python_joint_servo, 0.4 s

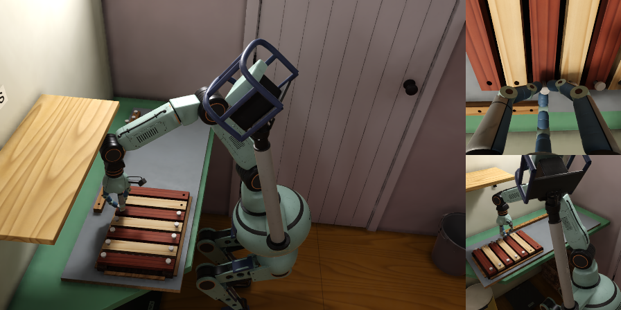R joints -21 11 88 -3 69 -33, 467 170 79, -2 3 -100, 58 81 2, 10, tips 0 -11 146, 13 8 147, -12 7 146. Torso joints 56. Base. Camera 182 1256 1262, -7 -76 -65, -100 3 6
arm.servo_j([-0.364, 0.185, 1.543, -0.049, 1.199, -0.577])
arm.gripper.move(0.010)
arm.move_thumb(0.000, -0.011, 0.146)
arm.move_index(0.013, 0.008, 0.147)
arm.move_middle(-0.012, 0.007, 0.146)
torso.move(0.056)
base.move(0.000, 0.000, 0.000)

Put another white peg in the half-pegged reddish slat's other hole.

arm.servo_j([-0.363, 0.192, 1.560, -0.050, 1.175, -0.577])
arm.gripper.move(0.000)
arm.move_thumb(0.000, 0.002, 0.139)
arm.move_index(-0.006, -0.002, 0.136)
arm.move_middle(0.007, -0.002, 0.135)
